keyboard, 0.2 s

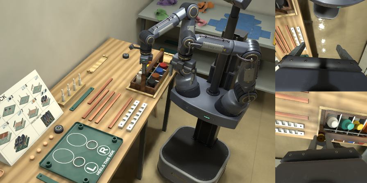R 89 994 1443, 0 100 1, 19 0 98, 27. L 265 854 1180, 0 100 0, 81 0 -58, 110. Base. Camera 1175, 3 63 78, 100 -5 0

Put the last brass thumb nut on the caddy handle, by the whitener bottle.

R> f2 s1 q1 x27
